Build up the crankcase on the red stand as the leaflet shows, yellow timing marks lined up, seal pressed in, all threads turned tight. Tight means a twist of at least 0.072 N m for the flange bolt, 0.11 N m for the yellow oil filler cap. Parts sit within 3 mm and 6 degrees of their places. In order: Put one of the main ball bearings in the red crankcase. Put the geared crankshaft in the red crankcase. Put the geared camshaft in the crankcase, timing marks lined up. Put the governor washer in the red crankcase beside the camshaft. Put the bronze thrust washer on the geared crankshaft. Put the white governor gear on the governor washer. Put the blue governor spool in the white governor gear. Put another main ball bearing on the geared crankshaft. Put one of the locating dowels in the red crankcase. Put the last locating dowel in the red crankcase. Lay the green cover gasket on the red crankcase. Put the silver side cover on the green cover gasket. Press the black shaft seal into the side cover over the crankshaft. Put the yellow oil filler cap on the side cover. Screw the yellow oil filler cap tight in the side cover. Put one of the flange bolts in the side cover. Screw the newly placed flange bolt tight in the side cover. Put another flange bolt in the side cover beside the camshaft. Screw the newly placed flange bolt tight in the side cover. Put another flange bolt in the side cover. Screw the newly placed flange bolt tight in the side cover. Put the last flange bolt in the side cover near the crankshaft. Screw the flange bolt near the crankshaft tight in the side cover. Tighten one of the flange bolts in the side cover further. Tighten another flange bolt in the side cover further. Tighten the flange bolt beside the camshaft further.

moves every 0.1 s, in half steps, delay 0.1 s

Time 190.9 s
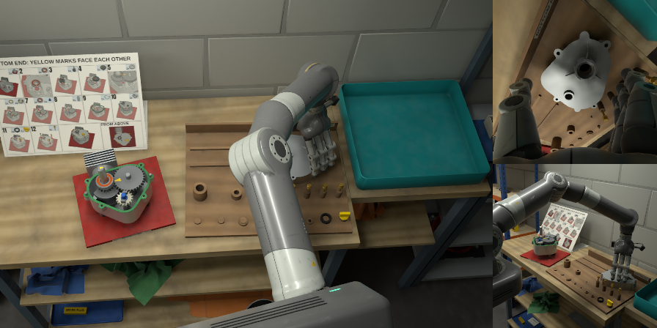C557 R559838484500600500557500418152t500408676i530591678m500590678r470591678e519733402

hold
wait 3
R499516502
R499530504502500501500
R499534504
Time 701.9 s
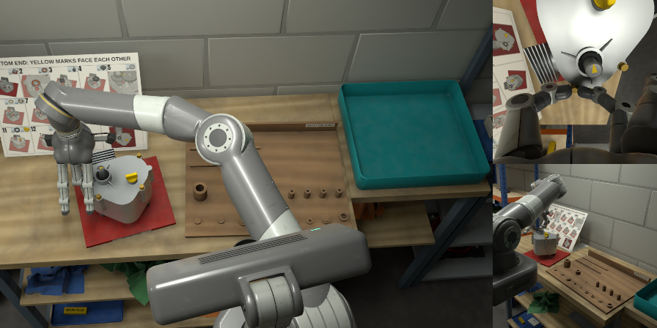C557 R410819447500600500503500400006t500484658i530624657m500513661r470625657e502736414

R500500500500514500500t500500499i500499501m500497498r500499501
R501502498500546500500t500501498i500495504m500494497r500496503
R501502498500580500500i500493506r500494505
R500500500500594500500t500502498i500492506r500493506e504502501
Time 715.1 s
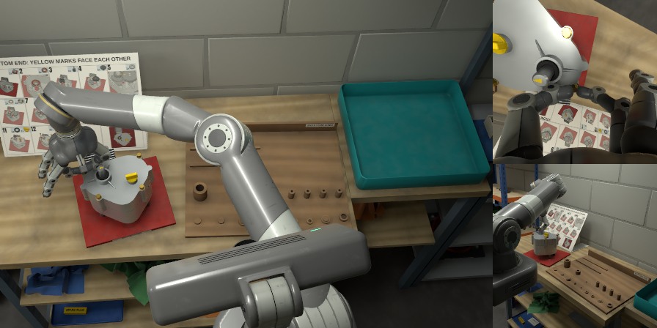C557 R410819447500600500410500457004t500485658i530604671m500513660r470605671e502736414

R502500501500408500500m500503500e503504503
R500500500500404500500
R500502500500404500500i500504498r500503498
R500500500500404500500i500511493r500510493e502500499
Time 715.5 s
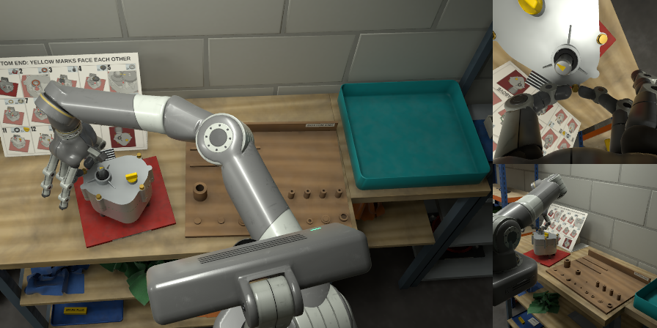C557 R410819447500600500458500409011t500482658i530606670m500516660r470607670e502736414

R501500498500420500500i500513492r500513491
R502500501500458500500i500512491r500512492
Ri500508494r500508494
Ri500505496r500505496
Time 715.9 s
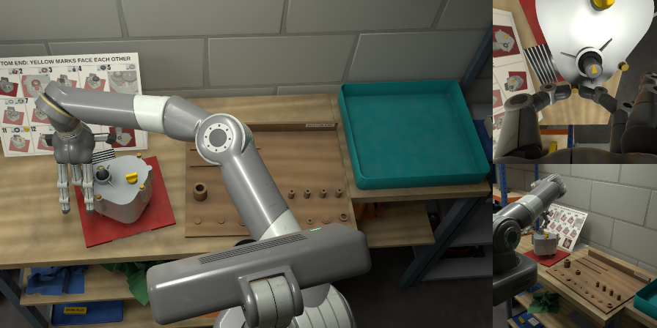C557 R410819447500600500504500400011t500482658i530620661m500516660r470621660e502736414

Ri500503497
Rt500505500m500495500
Ri500501499
R500500500500504500500m500495500
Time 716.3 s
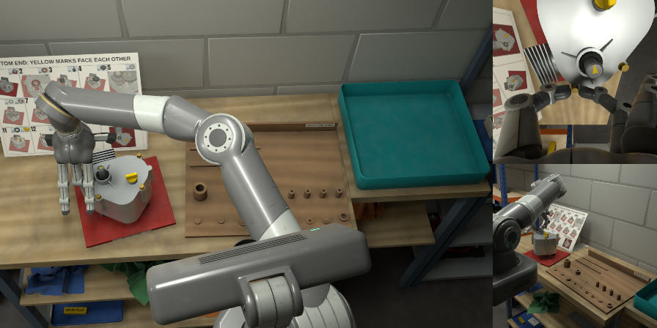C557 R410819447500600500503500400007t500484658i530621660m500514660r470624657e502736414

R500500500500506500500t500504500m500500499
R500500500500522500500t500500499m500497498
R500502500500558500500t500501498i500499500m500494496r500498502e501504502
R500502500500586500500i500497502r500495504
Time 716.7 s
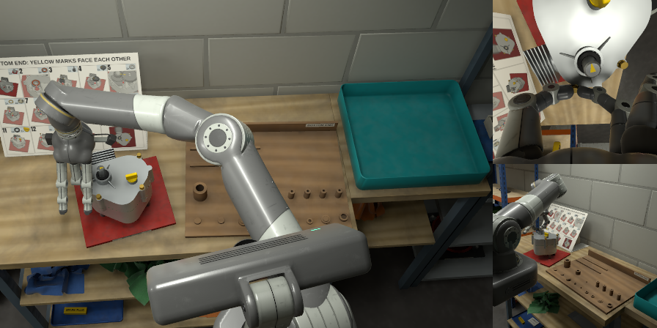C557 R410819447500600500488500401004t500486658i530622659m500513660r470624657e502736414

R499502502500596500500t500502499i500496503m500494498r500494505
R499500502500596500500t500503499i500498502r500494505e500502500
R501500504500596500500t500503498i500499501m500493497r500492506
R501502504500590500500t500504498i500499501m500492497r500492506
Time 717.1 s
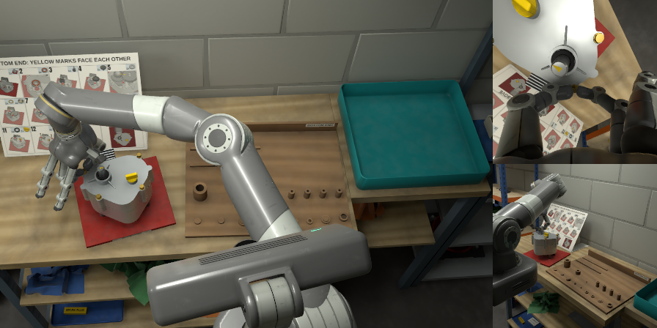C557 R410819447500600500425500434004t500485658i530614666m500512660r470618663e502736414

R501502504500556500500i500497502m500491496r500493505
Rt500505497i500496503r500492505
Ri500496502
Ri500496503r500494504
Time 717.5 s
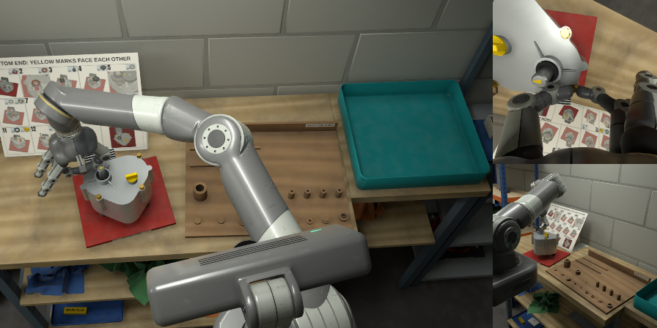C557 R410819447500600499407500463004t500485658i530611668m500512660r470607670e502735413

Rt500504498i500499501m500493497
R503500505500494500500t500501499i500501499m500498499r500501500e501506504
R503500505500482500500t500499500i500502499m500501500r500503498e503504503
R503500503502450501500t500497500m500502500
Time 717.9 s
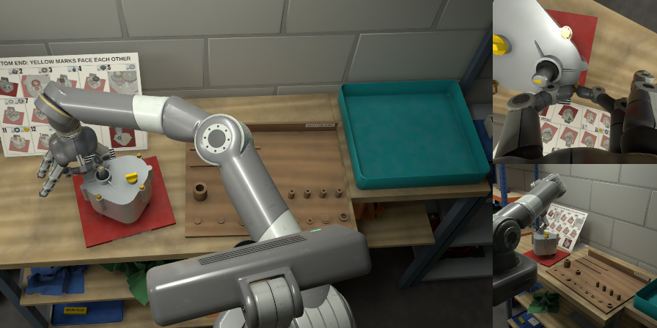C557 R410819447500600499408500460004t500485657i530608670m500513660r470606672e502736414

R502500501502418501500t500496500m500503500r500504497e503502503
R502500501500404500500r500505496
R502502501500404500500i500506496m500502500
R500500500500404500500i500509493r500511492
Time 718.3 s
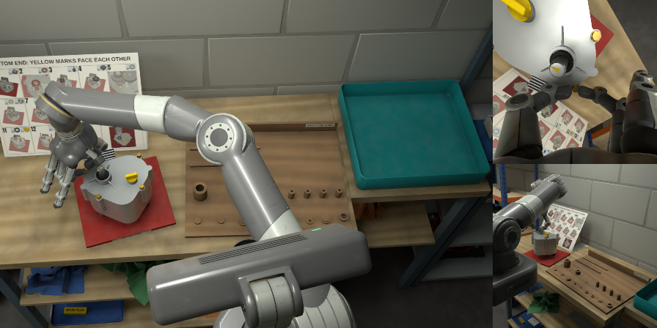C557 R410819447500600500448500415011t500482657i530609670m500516660r470604673e503736414

R500500500500406500500i500509493r500512491e498502499
R500500500500434500500i500508493r500512491
R500500500500474500500i500507494r500510493
Ri500506495r500508494
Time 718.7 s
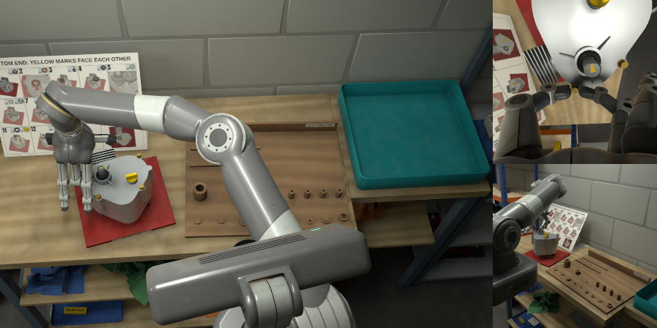C557 R410820447500600499503499400012t500482657i530619662m500517660r470610669e502736414

Rr500514488
Rt500501501i500502498m500498500r500511491
R502500499500502500500t500504501m500495500
R501500498500506500500m500495500
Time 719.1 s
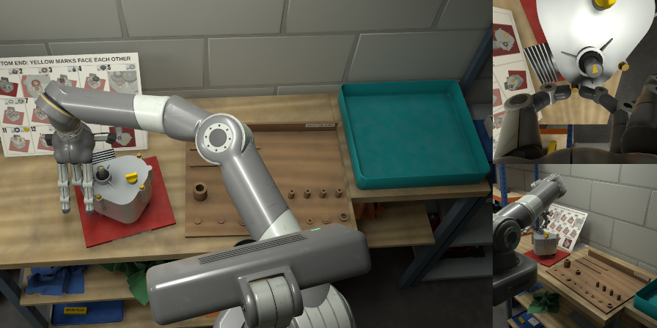C557 R410819447500600500503500400011t500482658i530624658m500516660r470621661e502736414

R500500500500510500500t500505500m500495500
R500500500500512500500t500504500m500499500
R500502500500534500500t500500499i500500501m500497498r500501499e501504502
R500502500500570500500t500502497i500495504m500494496r500498501
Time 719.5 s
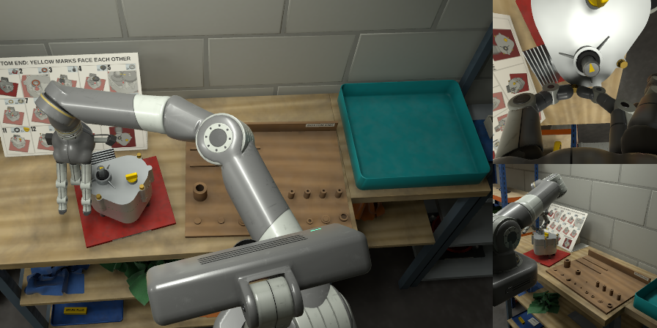C557 R410819447500600500493500400004t500486659i530625657m500513661r470624658e502736414

R500502500500590500500t500501498i500493506r500496503
R499502502501594498500t500502498r500496503e498506499
R501500502500594500500t500503499i500499501m500494498r500499501
R501502504500594500500t500503498i500499500m500493497r500500499
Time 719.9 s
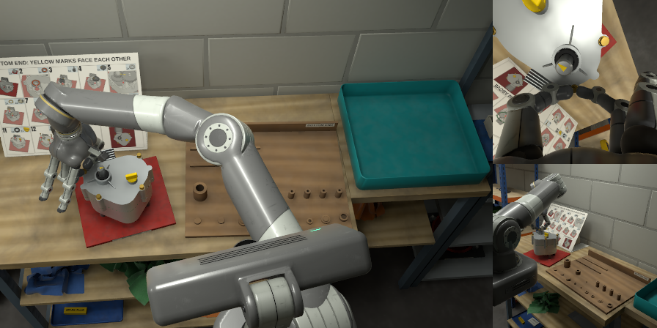C557 R410819447500600500432500427004t500485657i530615665m500512660r470615666e502736414

R501502504500576500500t500504498i500499501r500499500
R501502504500538500500i500497502m500491496r500497502
Rt500504498i500493504r500492505
Ri500495503r500492505
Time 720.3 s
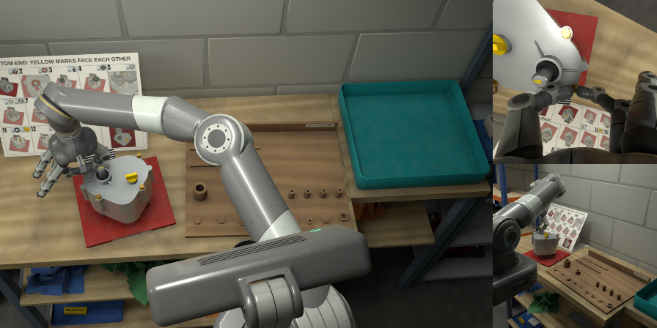C557 R410819447500600500407500463004t500485658i530612667m500512660r470613666e502736413

Rr500492505
R503500503500496500500t500503499i500504498m500495498r500499501
R503500503500490500500t500501500m500499500r500504498
R503500503500470500500t500498500m500501500r500505497e503504503
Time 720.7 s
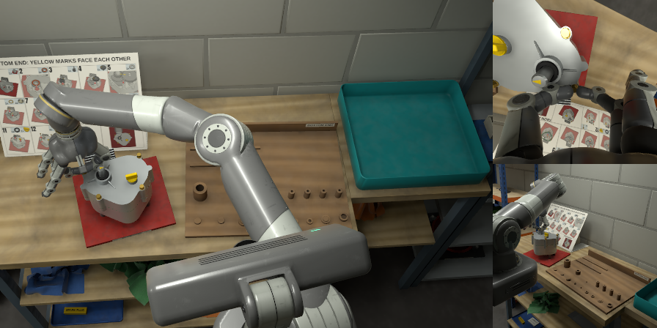C557 R410819447500600500408500462004t500485658i530606672m500513660r470606671e502735414

R501500502500436500500t500496500m500503500
R501502502500412500500i500499500
R502502501500404500500i500499501e501504502
R501500498500404500500i500498502m500501500
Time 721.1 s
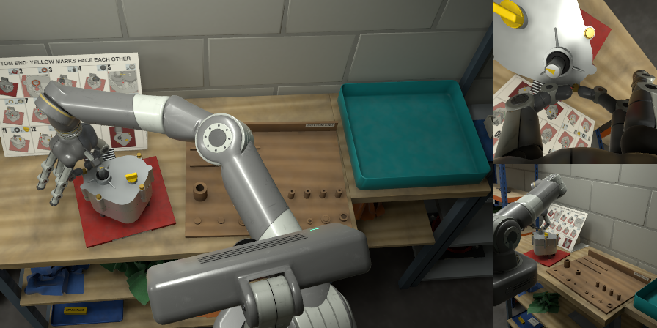C557 R410819447500600500439500421010t500482658i530607670m500516660r470610668e502736414

R500500500500404500500i500502499r500503498
R500500500500414500500i500510493r500508494e502502501
R501500498500450500500r500511492
R502500501500484500500r500510492
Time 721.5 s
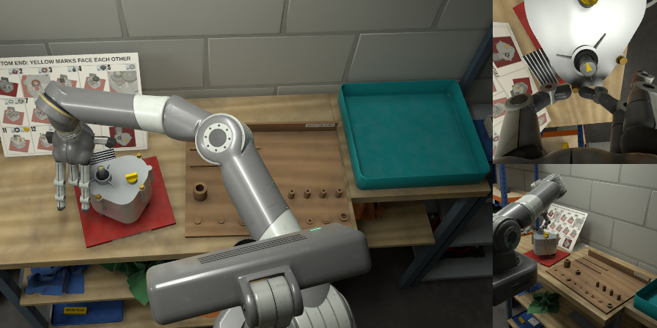C557 R410820447500600500501500400011t500482658i530613667m500516660r470615665e502736414

Ri500505496
Ri500505496r500504497
Rt500505500i500509492m500495500
R500500500500504500500r500501499
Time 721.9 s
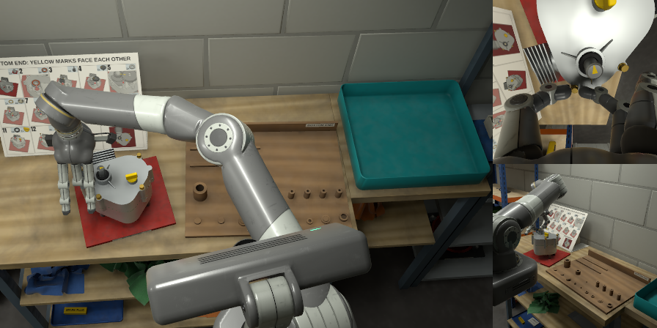C557 R410820447500600500504500400011t500482658i530618663m500516660r470624657e502736414

Rm500495500
R500500500500506500500t500504500m500500499
R500500500500518500500t500500499i500503497m500496498
R500502500500550500500t500502498i500500499m500493496r500499501
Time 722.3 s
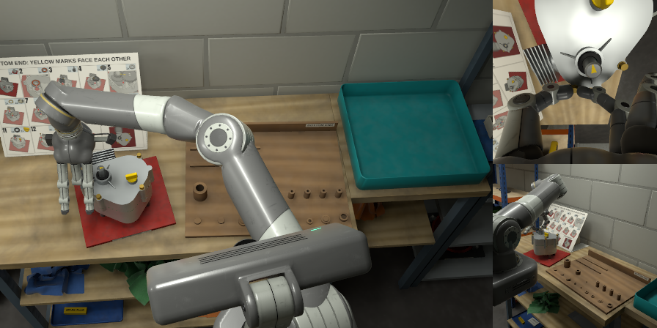C557 R410819447500600500498500400005t500486658i530621660m500514661r470622659e502736414

R500502500500580500500i500496503r500495504e500502500
R499502502500594500500m500495498r500495504
R499502502500596500500i500499500r500496503e500500500
R499502502500596500500i500501499m500494497r500495504
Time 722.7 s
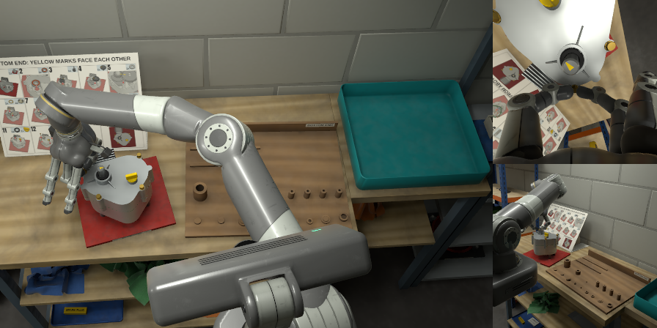C557 R410819447500600500441500419004t500485658i530613667m500513660r470617663e502736414

R501502504500594500500t500503498i500501499m500493497r500493505e499504502
R501502504500562500500i500501499
R501502504500524500500t500504497i500501500m500492496r500495503
Ri500501500r500494504
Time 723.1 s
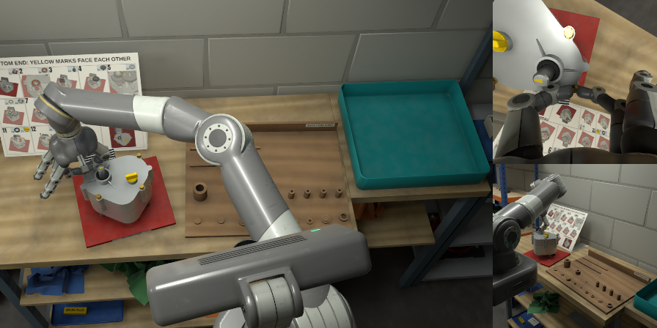C557 R410819447500600500407500463004t500485657i530609670m500513660r470610668e502736414

Ri500500499r500493504
Rt500504498m500493497
R503500505500494500500t500501499m500497499r500501500
R503498505500486500500t500499500i500504497m500501500r500505497
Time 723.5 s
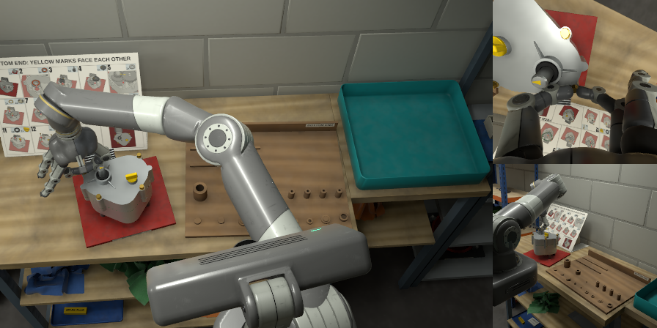C557 R410819447500600500407500463004t500485657i530604672m500513660r470603672e502736414

R503500505500456500500t500498500m500502500
R501500502500422500500t500496500i500506496m500503500r500504497
R502500499500406500500r500505496e501504502
R501500498500404500500
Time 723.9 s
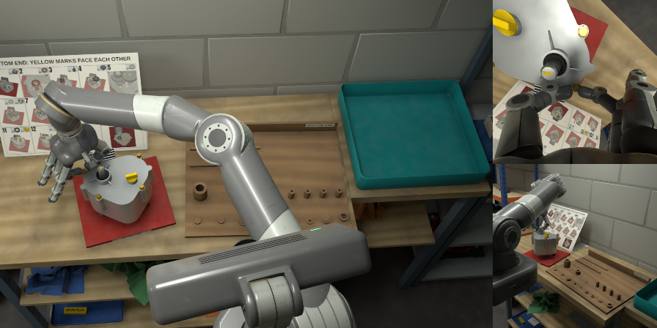C557 R410819447500600500431500428009t500483657i530604673m500516660r470605672e502736414

R500502500500406500500i500506496r500508494
R500500500500404500500i500513491r500517487e500500500
R501500498500426500500t500500501i500511492r500515489
R502500501500466500500i500514489r500513490
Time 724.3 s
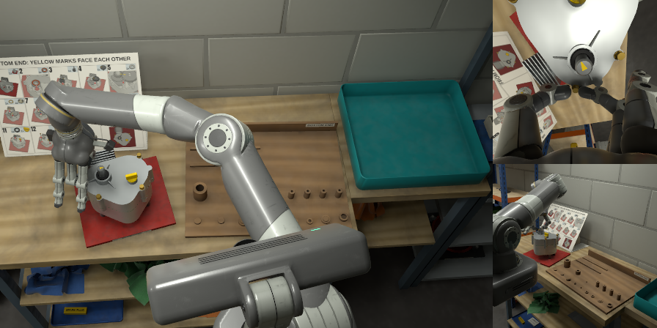C557 R410819447500600500495500400011t500482657i530611668m500516660r470612667e502736414

Rr500506495
Ri500509493m500501500r500505496
Rr500505496
R500500500500502500500t500505500i500504496m500495500
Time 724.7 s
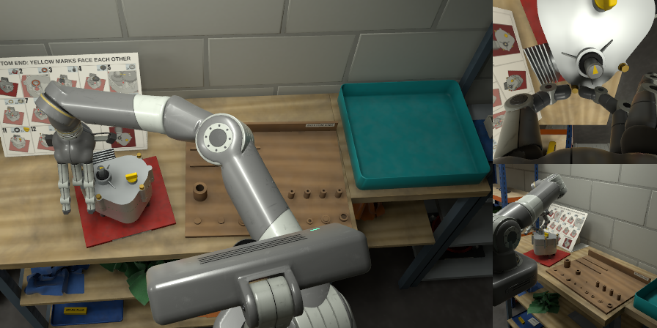C557 R410820447500600500504500400012t500482658i530622660m500516660r470621660e502736414

R500500500500504500500
R500500500500506500500t500505500m500495500
R500500500502508501500t500504500m500500499
R500502500500530500500t500500499i500500501m500497498
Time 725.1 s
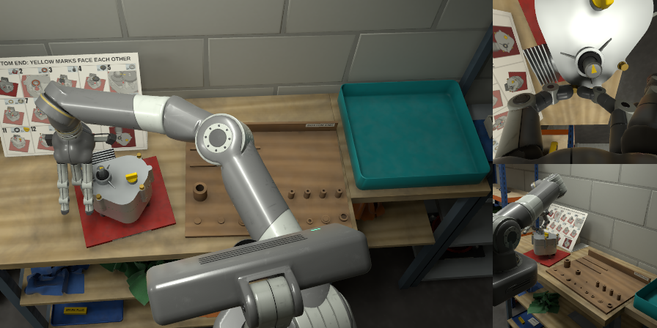C557 R410819447500600500500500400005t500486658i530624657m500514661r470623659e502736414

R500502500500564500500t500501498i500495504m500494497r500499501e501506502
R500502500500588500500i500493506r500497503
R499502502500594500500t500502498r500496504
R499500504500596500500i500499501m500494498r500495504
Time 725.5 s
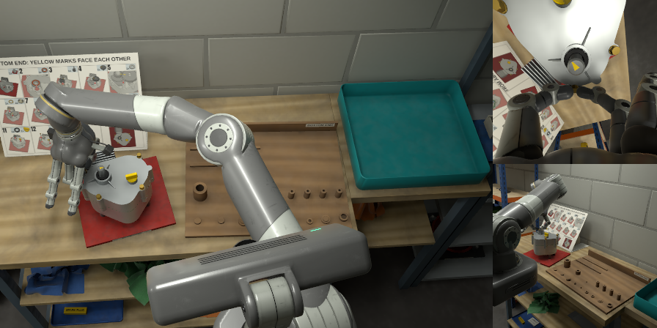C557 R410820447500600500450500413004t500485658i530616664m500513660r470621661e502736414

R501500504500596500500t500503498i500499500m500493497r500495504e501504502
R501502504500582500500i500499501r500495503
R503502505500546500500t500504498i500497502m500492496r500497502
Ri500493505m500491496r500498502
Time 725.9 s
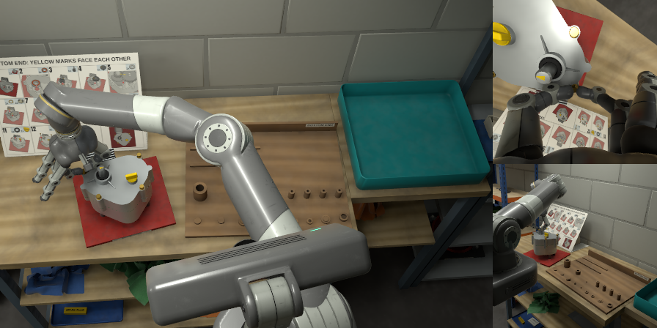C557 R410819447500600500408500461004t500486657i530615666m500513660r470611668e502736414

Ri500495503r500499500
Ri500499500
Rt500503498i500502499m500494497
R503500505500492500500t500501500m500498500r500499501
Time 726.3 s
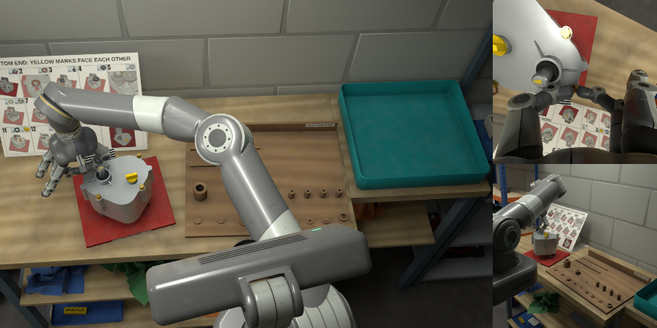C557 R410819447500600500407500463004t500486657i530604673m500513660r470608670e502736414

R503500505500476500500t500499500m500501500r500497502
R503500503500444500500t500497500m500503500r500498502
R501502502500414500500t500496500m500503500r500501500e504504501
R502502501500404500500r500502499
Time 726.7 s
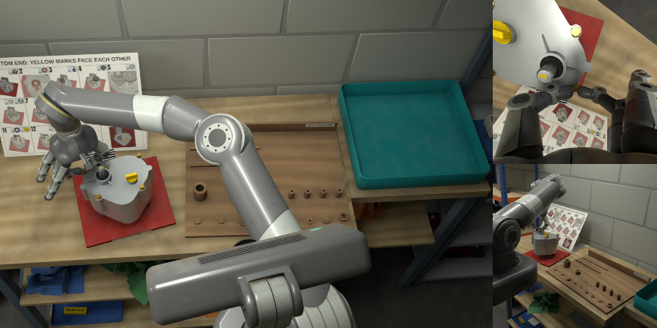C557 R410819447500600500423500437008t500484657i530607671m500515660r470607671e502736414

R502500501500404500500
R500498500502404501500e502500501
R500500500500410500500
R502502501500442500500i500508494r500507495
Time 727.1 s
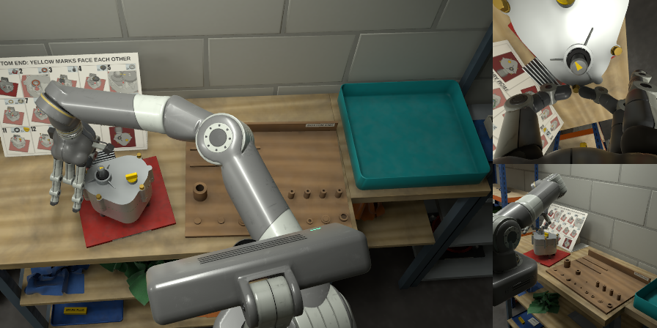C557 R410820447500600500486500401011t500482657i530607671m500516660r470609670e502736414

R500500500500480500500i500511492
Ri500509494r500506495
Ri500513490r500506495
Rt500503501i500510491m500496500r500510491
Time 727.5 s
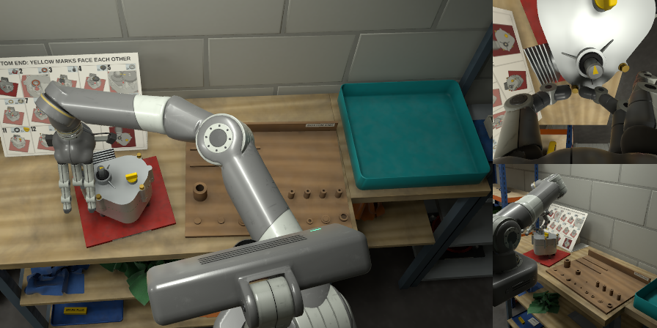C557 R410820447500600500503500400011t500482657i530615665m500516660r470614666e502736414

R500500500500502500500t500505501m500495500
R501500498500506500500m500495499
R500500500500508500500t500505500m500500499
R500500500500512500500t500500499m500498499
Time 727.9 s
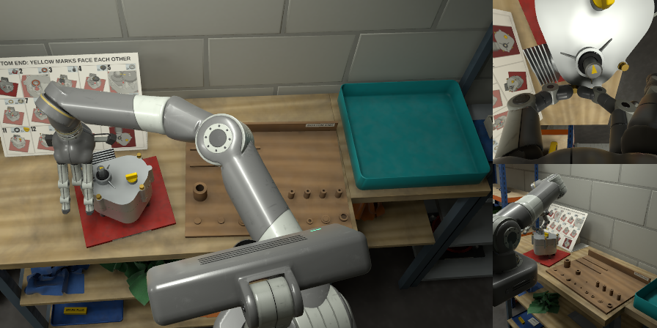C557 R410820447500600500500500400005t500485659i530624657m500513661r470618662e502736414

R498500499500542500500t500501498i500497503m500494497r500504496
R498500499500576500500t500501498i500495504r500501499e501506502
R500500500500592500500i500493506r500500499
R501502502500596500500t500503498i500492506m500495498r500499500
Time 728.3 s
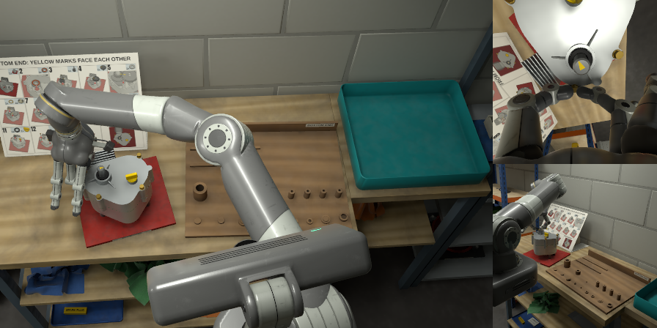C557 R410819447500600500460500408004t500485658i530621660m500513660r470617664e502736414

R501502502500596500500i500492506m500494497r500499500
R501502502500594500500t500504498i500492506m500493497r500500499e501504502
R501502502500570500500i500492505r500501499
R501502502500530500500t500505497i500492505m500492496r500501499
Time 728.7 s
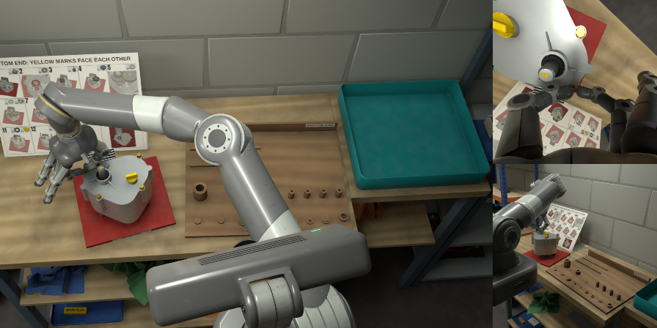C557 R410820447500600500410500457004t500485658i530611667m500513660r470609669e502736414

Ri500492505r500501499
Ri500492505r500501499
Ri500492504r500504497
R501500502500496500500t500502499i500499500m500496499r500503498
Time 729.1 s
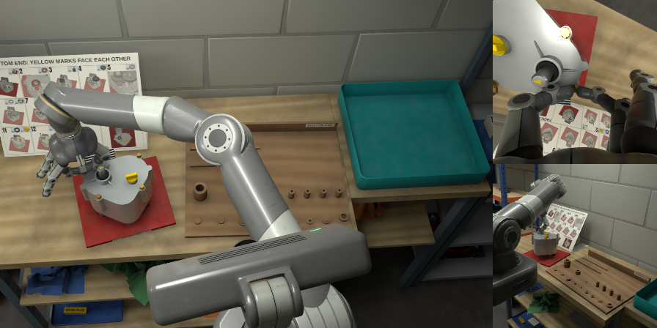C557 R410820447500600500407500463004t500486658i530601673m500513660r470604673e502736414

R501500502500490500500t500499500i500505497m500500501r500502499
R501500502500464500500t500498500m500502500
R501500502500430500500t500496500m500503500
R502500501500410500500e504502501
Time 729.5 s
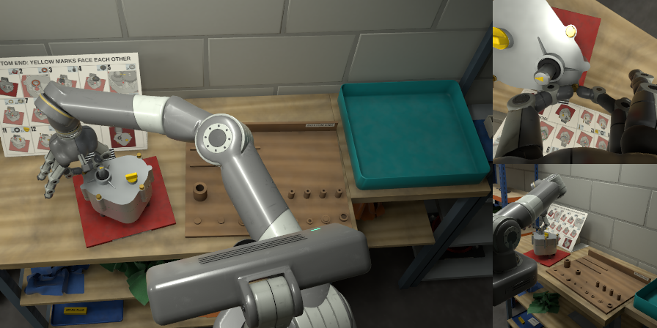C557 R410819447500600500417500445006t500485658i530604672m500514660r470605672e502736414

R502500499500404500500i500502499r500502499
R502502499500404500500i500505497m500501500r500505497
R500500500502404501500i500510494r500509493e501502502
R498500499500420500500i500509494r500509493
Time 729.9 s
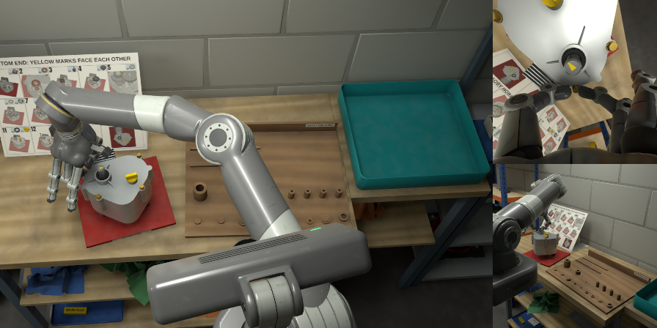C557 R410820447500600500476500403011t500482657i530608670m500516660r470608670e503736414

R500500500500458500500i500510493r500511492
Ri500509493r500510493
Ri500508494r500507494
Ri500505496r500504496
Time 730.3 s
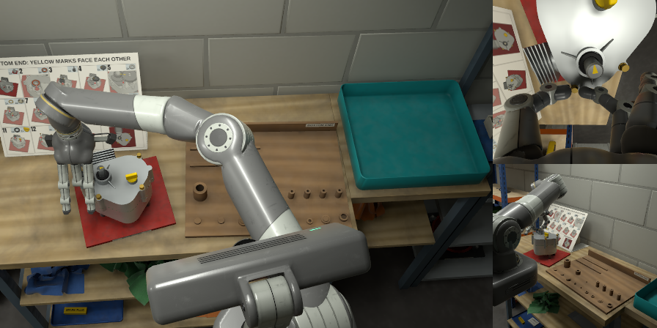C557 R410820447500600500504500400011t500482658i530620661m500516660r470621660e502736414

Rt500505501i500503497m500495500r500503497
hold
Rt500505500m500495500
R502500501500504500500t500500499m500499499
